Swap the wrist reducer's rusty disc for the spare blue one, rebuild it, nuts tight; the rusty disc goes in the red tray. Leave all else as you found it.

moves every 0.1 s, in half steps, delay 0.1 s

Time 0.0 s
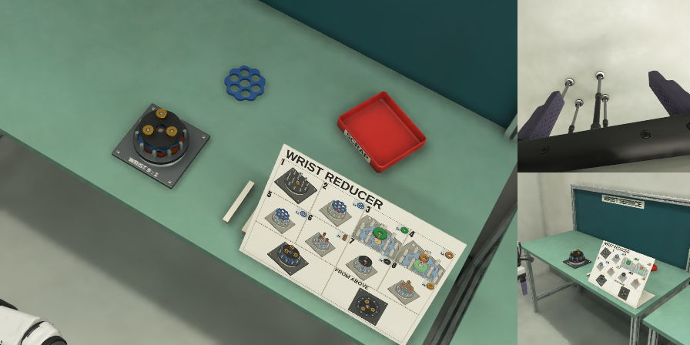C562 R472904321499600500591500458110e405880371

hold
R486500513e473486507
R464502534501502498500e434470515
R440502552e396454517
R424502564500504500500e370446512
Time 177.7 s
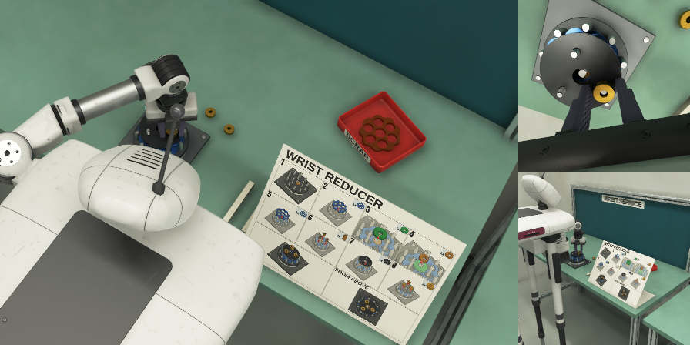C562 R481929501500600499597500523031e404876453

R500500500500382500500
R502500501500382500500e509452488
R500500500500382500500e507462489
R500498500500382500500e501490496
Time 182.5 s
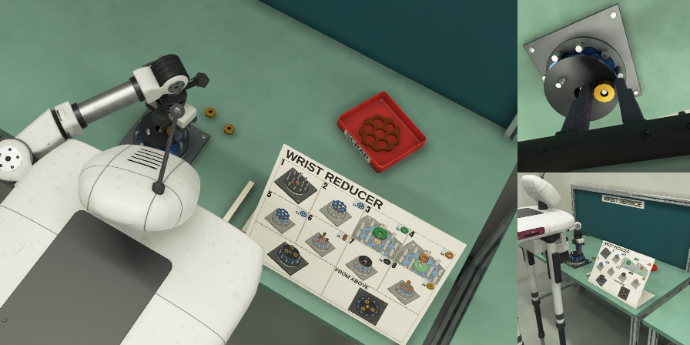C562 R481929501500600499580499440031e404887456

R500500500500398500500
R500500500500386500500
R500500500500382500500
R500500500500382500500
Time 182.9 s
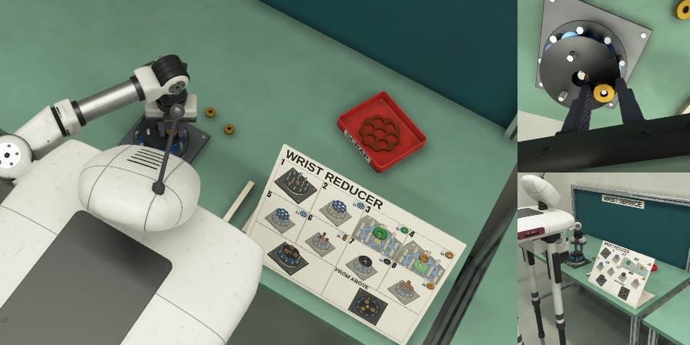C562 R481929501500600499599500513031e404881454

R500500500500382500500
R500500500501382498500e506456487
R500500500501382498500
R500498500500382500500
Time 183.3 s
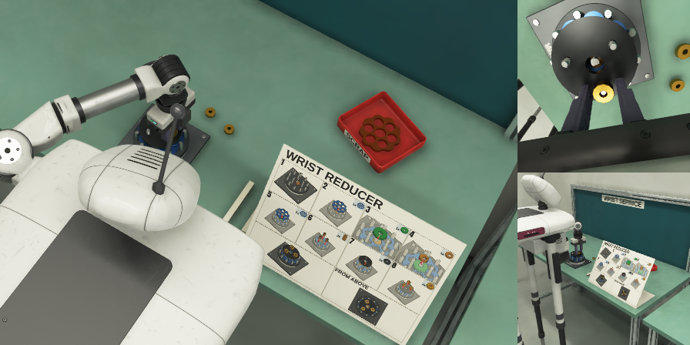C562 R481929501500600500553500585031e404872452

R500500500498382499500
R500500500500382500500e503488497
R500500500500382500500
R500500500501382498500e498506499
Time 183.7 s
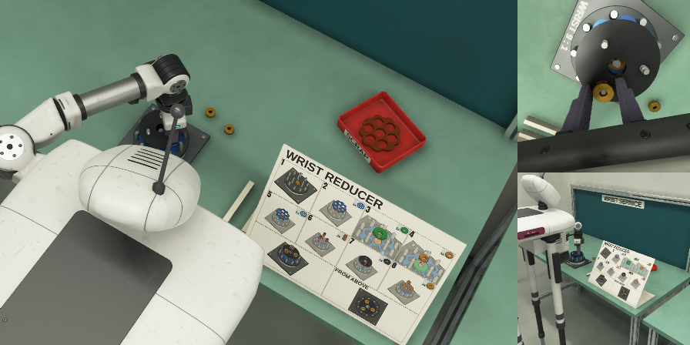C562 R481929501500600499467501594031e406865450

R500500500500382500500e498502499
R500500500500382500500e500500500
R500500500500382500500e502496499
R500500500500382500500e500504500
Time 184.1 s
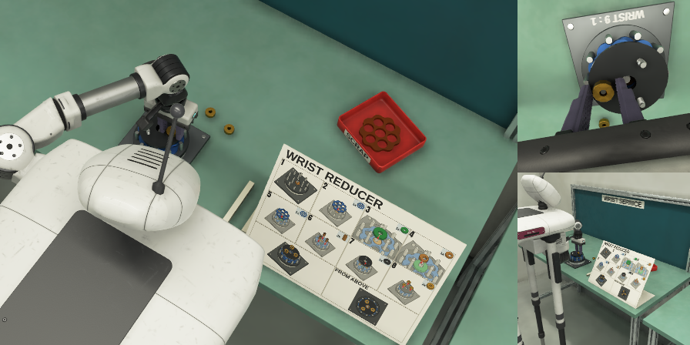C562 R481929501500600499406501534031e406865450

R500500500500382500500e500502500
R500500500500384500500e499504502
R500500500500392500500e499504502
R500500500500406500469
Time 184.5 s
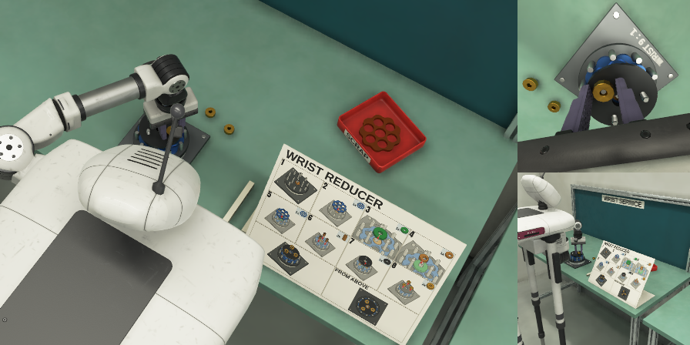C562 R481929501501600499413500450031e406865450

R500500500500444500500
hold
R500500500500498500500
hold
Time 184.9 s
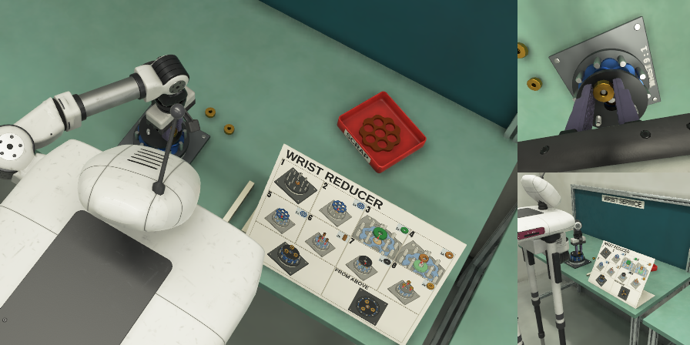C562 R481929501501600499435500424025e406863449

hold
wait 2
R500500500500540500500
R500500500500580500500
R500500500500602500500e494544515
